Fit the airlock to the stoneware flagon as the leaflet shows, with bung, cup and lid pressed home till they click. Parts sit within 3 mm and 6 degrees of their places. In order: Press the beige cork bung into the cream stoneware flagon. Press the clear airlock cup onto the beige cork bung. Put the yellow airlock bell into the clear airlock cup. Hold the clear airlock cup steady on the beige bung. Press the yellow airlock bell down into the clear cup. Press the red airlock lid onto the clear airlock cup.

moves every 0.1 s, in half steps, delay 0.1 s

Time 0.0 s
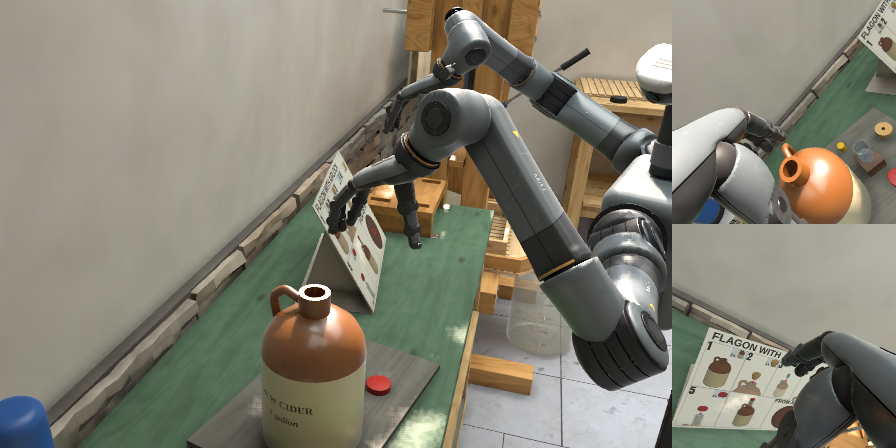C524 R544604594500600501417500556096t517487622i529606624m506607625r482607621e630589629 L519606469500600500583500444096t517513622i529394623m506393625r482393621e591620417

hold
R500498500 L500498500
R500490500e500490500 L500490500e500490500
R500480500e500480500 L500480500e500480500
R502470501e500470500 L502472501e500470500
R502464501e500464500 L502464501e500464500
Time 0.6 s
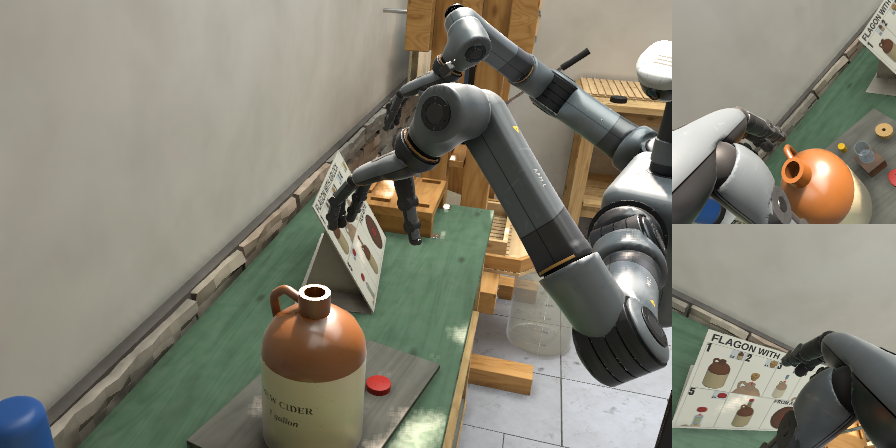C524 R544601594500600501417500556096t517487622i529606624m506607625r482607621e630587629 L518603469500600500583500444096t517513622i529394623m506393625r482393621e590617417

R502456501e500458500 L502454501e497458501
R500450500e499454497 L500448500e496454503
R500450500e499454497 L500452500e497454501
R500454500e501456498 L500454500e500456500
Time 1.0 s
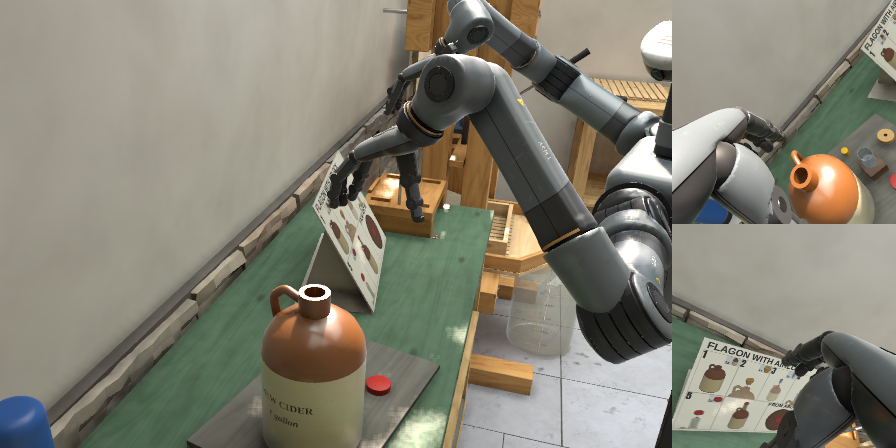C524 R544592594500600501417500556096t517487622i529606624m506607625r482607621e630578629 L519594469499600500583500444096t517513622i529394623m506393625r482393621e590608418

R500460500e500462500 L500460500e500460500
R500462500e500462500 L500462500e500462500
R500462500e500462500 L500462500e500462500
R502464501e502464501 L500464500e500464500
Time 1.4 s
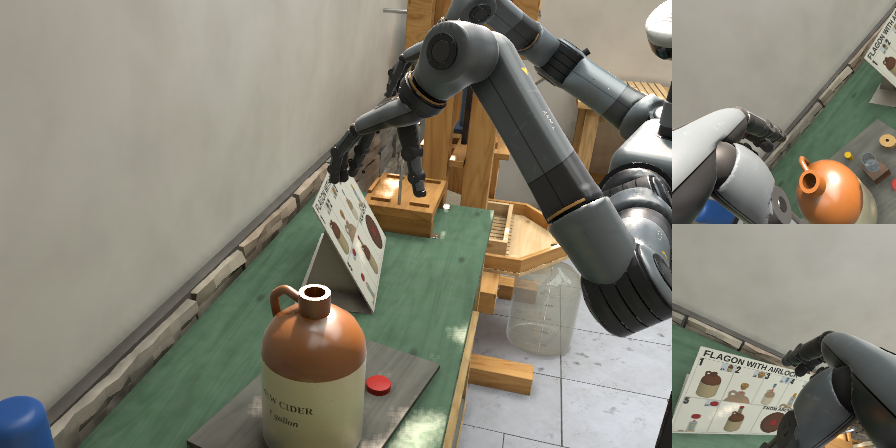C524 R544582594500600501417500556096t517487622i529606624m506607625r482607621e630569629 L519584469500600500583500444096t517513622i529394623m506393625r482393621e590599418

R502468501e501466503 L500466500e501466498
R500464500e499462502 L502462501e501462498
R500458500e500458500 L502458501e501458498
R500454500e501456498 L500456500e500458500
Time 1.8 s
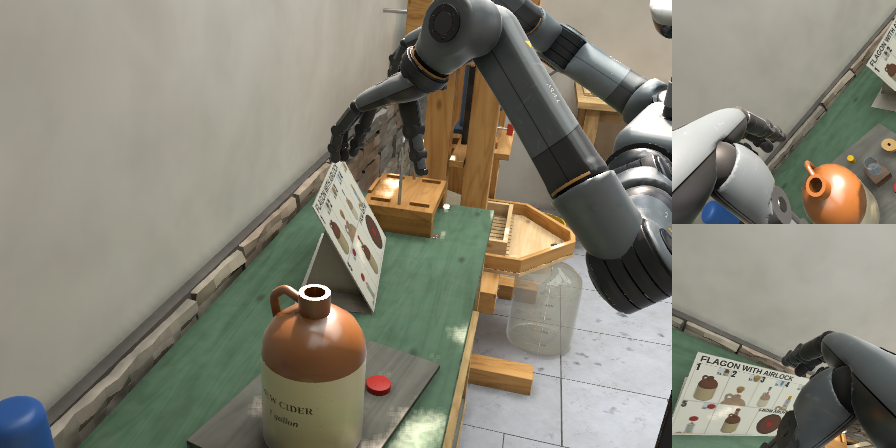C524 R544574594500600501417500556096t517487622i529606624m506607625r482607621e630561629 L519576469500600500583500444096t517513622i529394623m506393625r482393621e590591418

R500458500e500460500 L501460498e500460500
R501458498e500460500 L500458500e500460500
R502462501e500462500 L500462500e500462500
R502464501e502464501 L500464500e500464500
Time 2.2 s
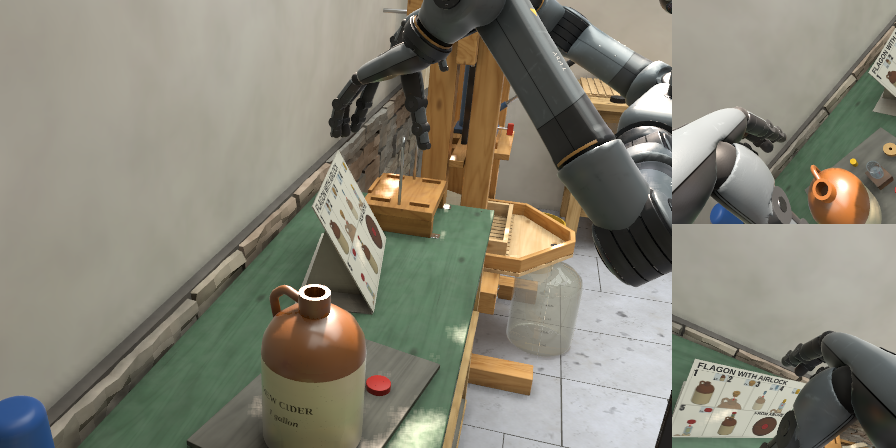C524 R544565594500600501417500556096t517487622i529606624m506607625r482607621e630552629 L519567469500600500583500444096t517513622i529394623m506393625r482393621e590582418

R500466500e499466502 L502466501e500466500
R500462500e500460500 L502460501e500460500
R500460500e500460500 L500460500e500460500
R500458500e500460500 L500460500e500460500
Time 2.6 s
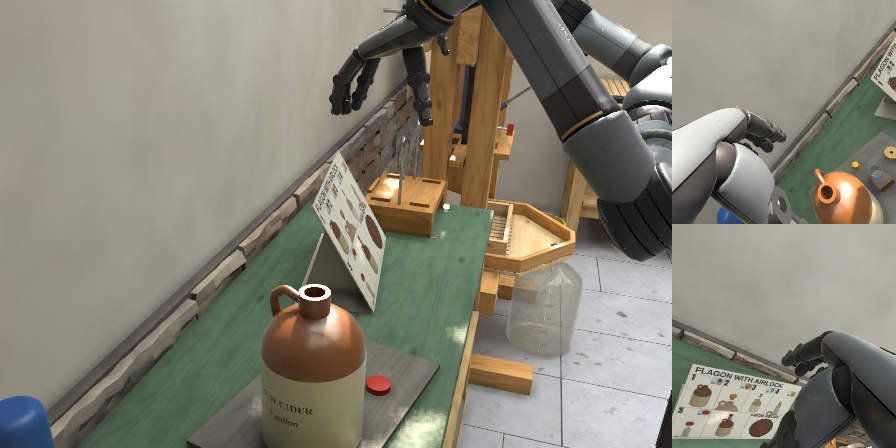C524 R544557594501600501417500556096t517487622i529606624m506607625r482607621e630543629 L519559469500600500583500444096t517513622i529394623m506393625r482393621e590574418

R500460500e500458500 L500458500e500458500
R502458501e502458501 L500458500e500458500
R502460501e500460500 L500460500e500460500
R500466500e499464502 L502466501e503464499
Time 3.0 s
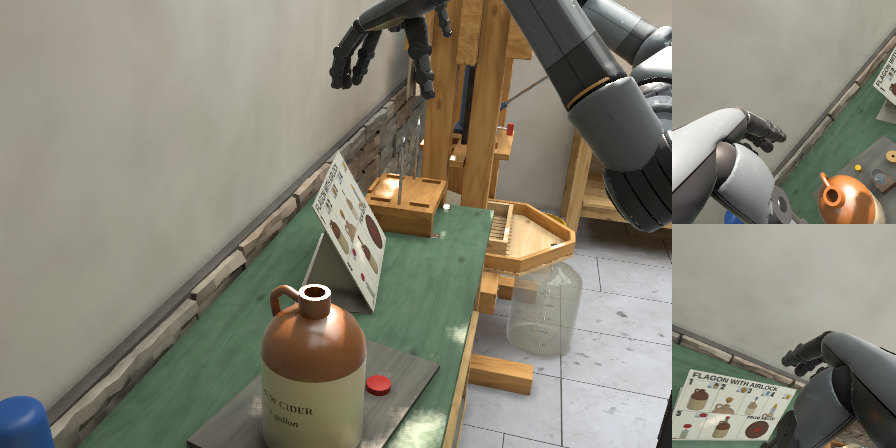C524 R544549594500600501417500556096t517487622i529606624m506607625r482607621e630534629 L519551469500600500583500444096t517513622i529394623m506393625r482393621e590564418

R500474500e500466504 L502472501e506466496
R500480500e501476503 L500480500e505476498
Re500490500
hold
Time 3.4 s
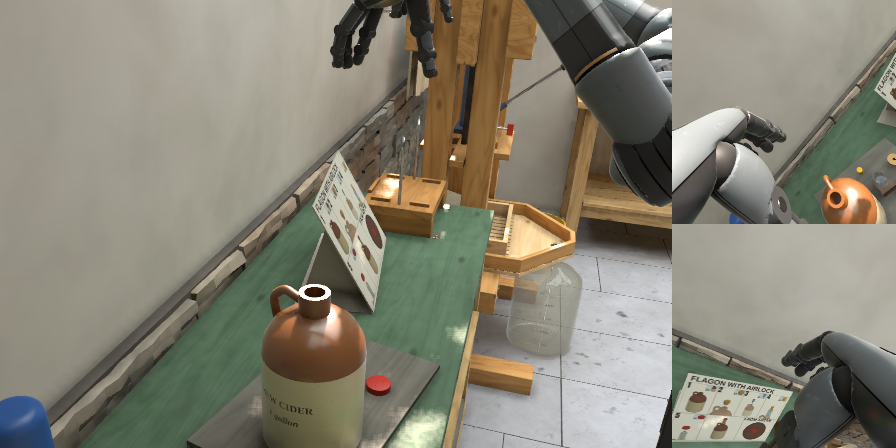C524 R544542594500600501417500556096t517487622i529606624m506607625r482607621e630527629 L519544469500600500583500444096t517513622i529394623m506393625r482393621e591557417

hold
hold
Lr500504501
Lr502523499
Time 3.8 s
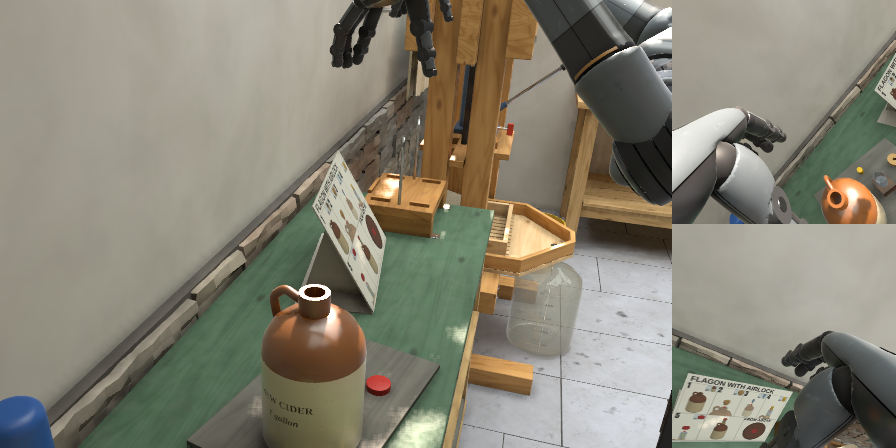C524 R544542594501600501417500556096t517487622i529606624m506607625r482607621e630527629 L518544469500600500583500444096t517513622i529394623m506393625r482393621e591557417

Lr505557482
Lr504559457
Lr502539452
hold
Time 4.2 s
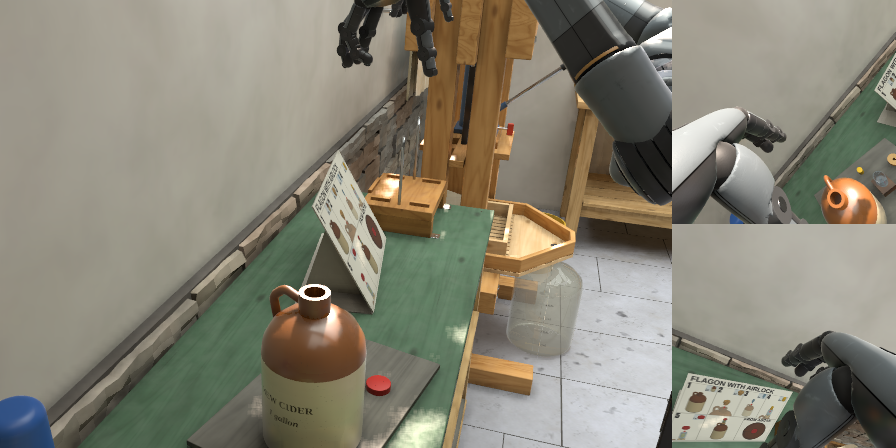C524 R544541594500600501417500556096t517487622i529606624m506607625r482607621e630527629 L519543469500600500583500444096t517513622i529394623m506393625r487448603e591557417

Lr500502488
Lr500500494
L501504503t500496501i500503501m500504500r500499495
L503522508t500491502i499509501m500509500
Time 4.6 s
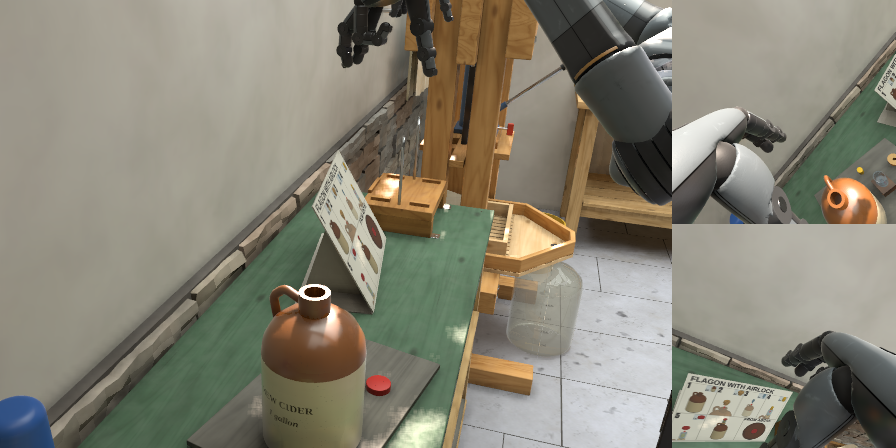C524 R544541594500600501417500556096t517487622i529606624m506607625r482607621e630527629 L519543469500600500583500444096t517513622i529394623m506393625r487460570e591557417

L505544513t500489501i499511501m500512500
L508568521t500488501i499512500m500512500
L509586528t500488500i499511500m500512500
L510596531t500494500i500501500m500503500e538538489
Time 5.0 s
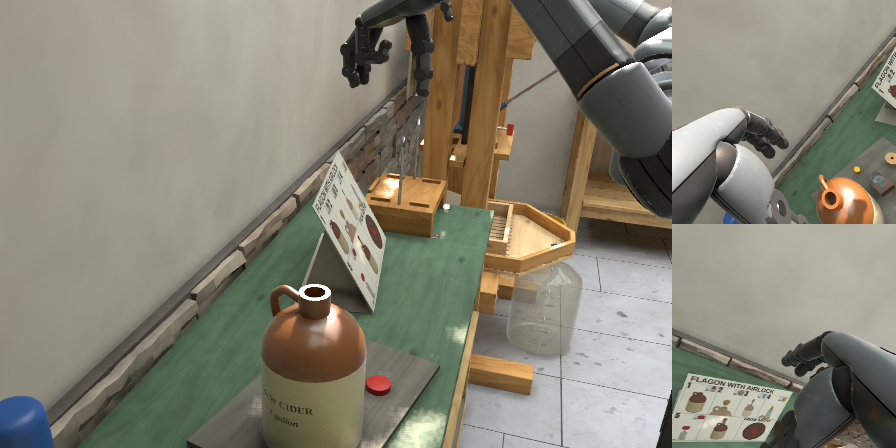C524 R544541594500600501417500556096t517487622i529606624m506607625r482607621e630527629 L519553472500600500583500444079t517501624i528406625m506405625r487460567e594562416

L510602531t500487500i500506500m500506499r500500498e539530492
L510602531t500498500i500503500m500503500r500501500e536528495
L511602534t500498500m500505500r500500501e533522496
L510602536t500494499i500503500m500504500r500500501e528518498
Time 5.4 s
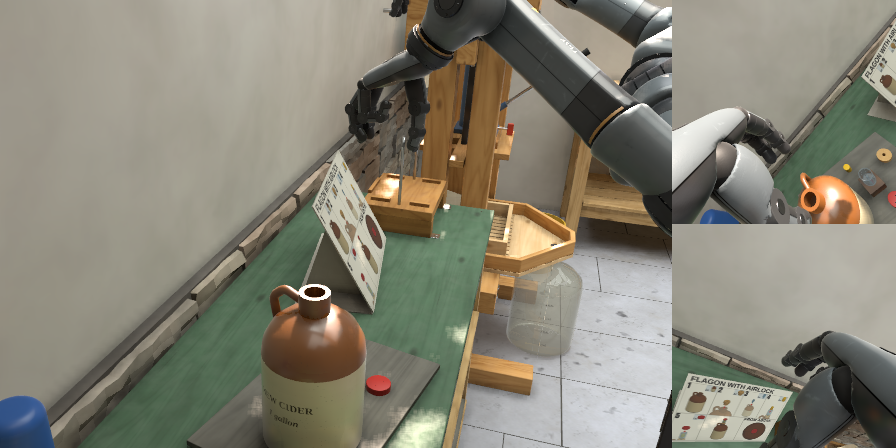C524 R544541594500600501417500556096t517487622i529606624m506607625r482607621e630527629 L521575479500600500583500444059t517489624i527414625m506413624r487460566e602569414

R500498500 L506602538t501478498i499510500m500510499r500500498e521508497
L505598542t500501500i500501500m500501500r500500499
L502596547r500500501
L497594554m500495501r500500501
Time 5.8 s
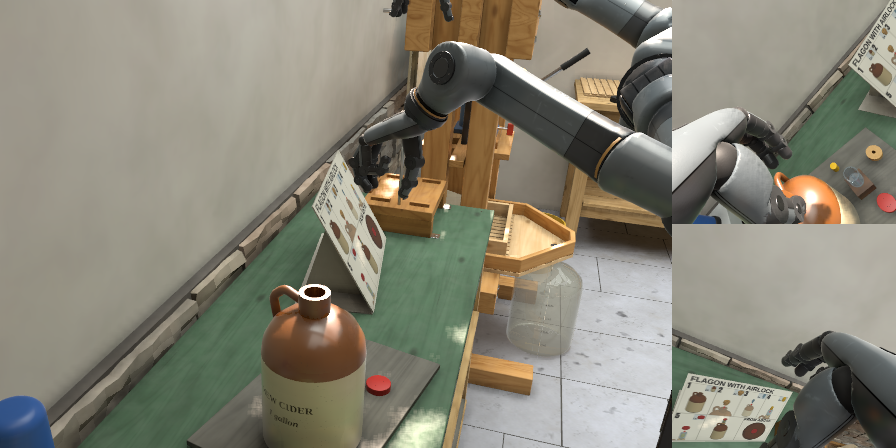C524 R544541594500600501417500556096t517487622i529606624m506607625r482607621e630527629 L523597488500600500583500444041t517478623i527420625m506421624r487460566e606571413

L492592558
L488588563m500499500
L484584567e428474521
L483578569e417472532
